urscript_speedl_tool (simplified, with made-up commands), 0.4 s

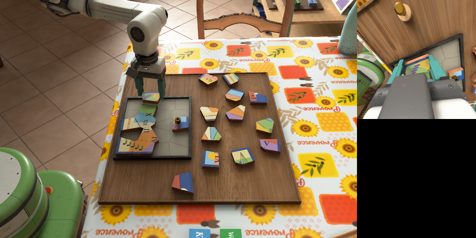R -118 708 901, 0 100 0, 96 0 -27, 62. Base. Camera 759, -3 68 74, 100 4 0

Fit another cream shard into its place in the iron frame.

speedl(in_tool([0.001, 0.000, 0.035, 0.00, 0.00, 0.00]), a=5)
rq_move(112)
set_base([0.000, 0.000, 0.000])
